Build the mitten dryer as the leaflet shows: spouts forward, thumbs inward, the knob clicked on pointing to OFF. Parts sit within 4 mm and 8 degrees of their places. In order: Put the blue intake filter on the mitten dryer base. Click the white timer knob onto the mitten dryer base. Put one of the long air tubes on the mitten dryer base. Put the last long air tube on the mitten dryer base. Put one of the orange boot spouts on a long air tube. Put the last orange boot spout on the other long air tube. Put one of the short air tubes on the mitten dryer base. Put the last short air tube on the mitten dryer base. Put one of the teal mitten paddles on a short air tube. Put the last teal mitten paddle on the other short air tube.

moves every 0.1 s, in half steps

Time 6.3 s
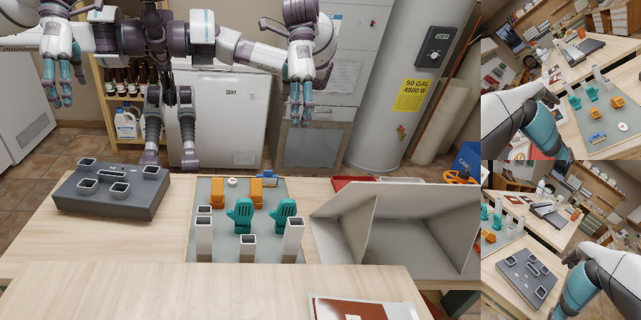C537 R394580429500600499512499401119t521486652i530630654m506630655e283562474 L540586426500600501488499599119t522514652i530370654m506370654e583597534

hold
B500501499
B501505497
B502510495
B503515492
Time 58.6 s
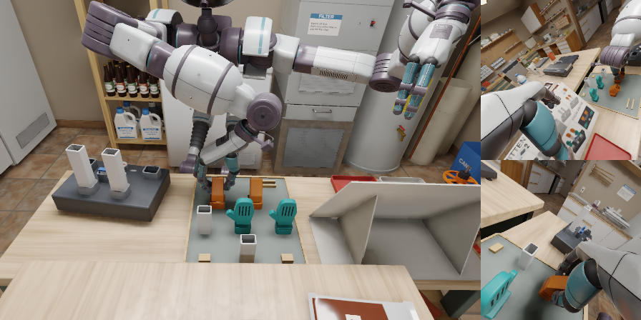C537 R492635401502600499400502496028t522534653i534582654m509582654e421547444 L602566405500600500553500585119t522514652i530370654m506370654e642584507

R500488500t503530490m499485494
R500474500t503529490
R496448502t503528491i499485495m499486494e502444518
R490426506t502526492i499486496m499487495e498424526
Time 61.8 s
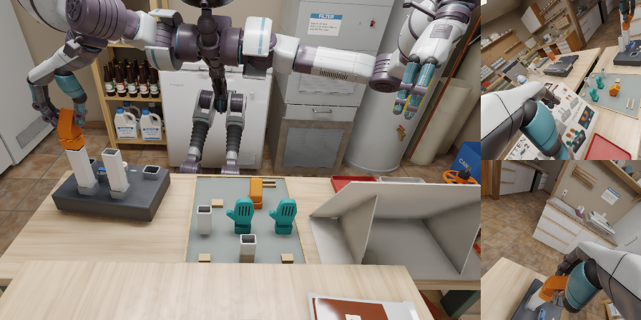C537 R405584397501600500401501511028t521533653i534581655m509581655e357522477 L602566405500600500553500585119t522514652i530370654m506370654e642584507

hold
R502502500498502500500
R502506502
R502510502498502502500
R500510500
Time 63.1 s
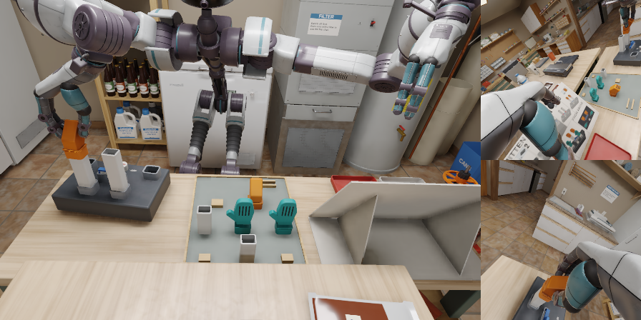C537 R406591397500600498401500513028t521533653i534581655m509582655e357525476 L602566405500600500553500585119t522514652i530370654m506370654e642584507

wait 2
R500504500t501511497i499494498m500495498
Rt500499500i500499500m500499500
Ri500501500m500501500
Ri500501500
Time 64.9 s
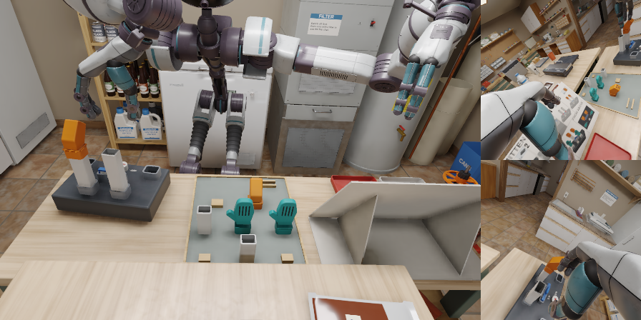C537 R434580398500600499400500509068t521514653i534602655m510602655e375515470 L602566405500600500553500585119t522514652i530370654m506370654e642584507

R608542504500496498500e572510458
R608542504500496498500e574512460
R608544504500496498500e576516460
R608544504500494500500e580518462
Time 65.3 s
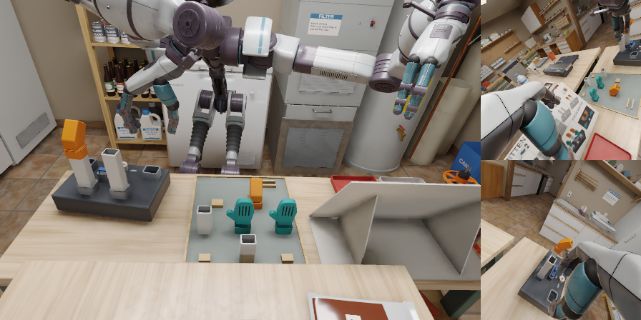C537 R456588399500600499400500506068t521514653i534602655m510602655e390518462 L602566405500600500553500585119t522514652i530370654m506370654e642584507

R608544504e582520464
R608544506500496498500e584522466
R608544506500496498500e586524470
R606544504500494498500e588528472
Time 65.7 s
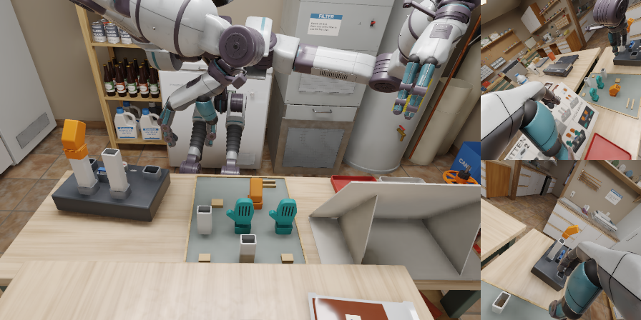C537 R478597400500600499400500503068t521514653i534602655m510602655e408522455 L602566405500600500553500585119t522514652i530370654m506370654e642584507

R608544504e590528476
R608544504500496498500e586548470
R608548506500496500500e576584460
R604550504500494500500e574590464
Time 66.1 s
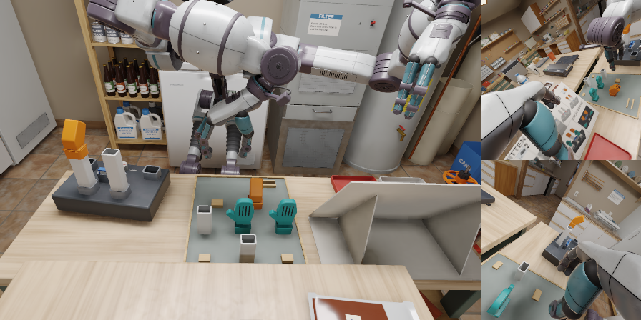C537 R500606401500600500400500500068t521514653i534602655m510602655e426532449 L602566405500600500553500585119t522514652i530370654m506370654e642584507

R600556504e582566480
R594556504500496498500e582552490
R576554506e564556490
R554552504e542552492
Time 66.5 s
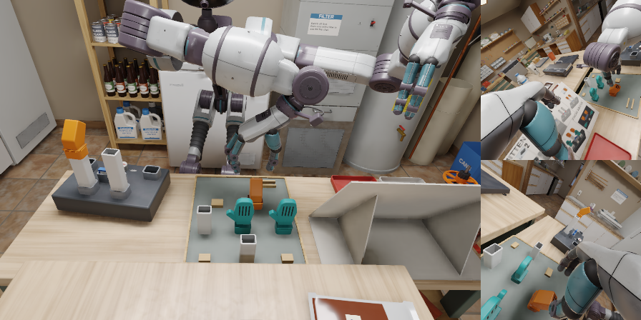C537 R517617402501600501400501498068t521514653i534602655m510602655e442545446 L602566405500600500553500585119t522514652i530370654m506370654e642584507

R526542500498498500500
R508528498
R500514500
hold
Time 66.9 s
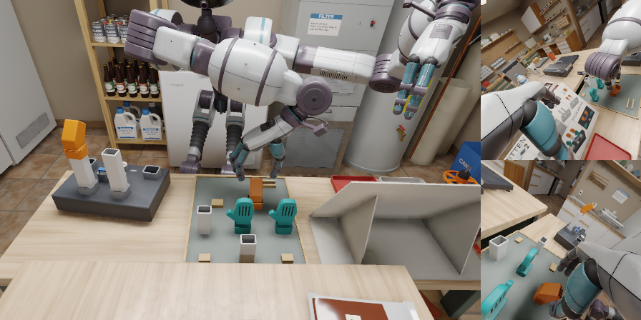C537 R519623402500600500400500497068t521514653i534602655m510602655e445550445 L602566405500600500553500585119t522514652i530370654m506370654e641584507

hold
R500500500
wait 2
R500532500500500498500t500504500i500497500m499496500e492538490 Le500500502
R500562502t500507500i500493500m499493500e490558484
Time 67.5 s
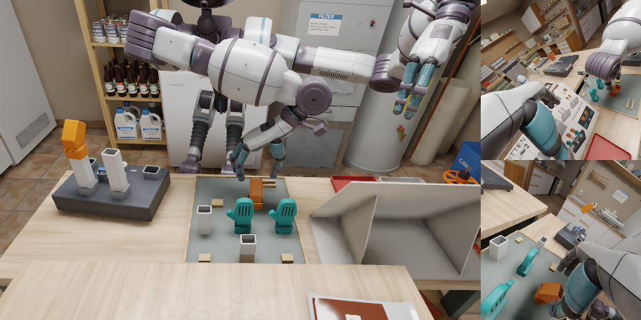C537 R519624402501600500400501497067t521514653i534602655m509602655e445552444 L602566405500600500553500585119t522514652i530370654m506370654e642584507

R500568502t500510500i500490500m500490500e494556488
R502546500t500511500i500489500m500489500
R502522500t500510500i500489500m500489500
Rt500509500i500489500m500489500
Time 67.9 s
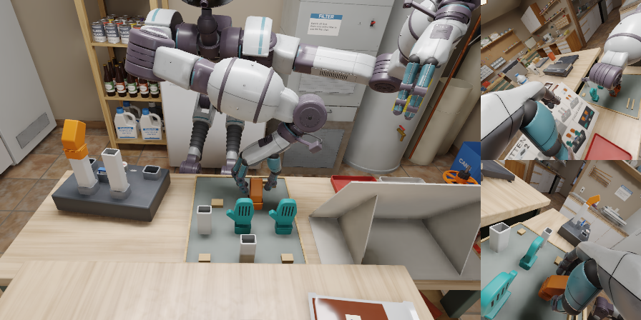C537 R520635402501600500400501497041t521527653i534589655m509588655e444560443 L602566405500600500553500585119t522514652i530370654m506370654e642584507

Rt500510500i500494500m500494500
Rt500508500i500494500m500494500
Rt500503499i499496499m500497499
Rt502515495i498489497m499490496
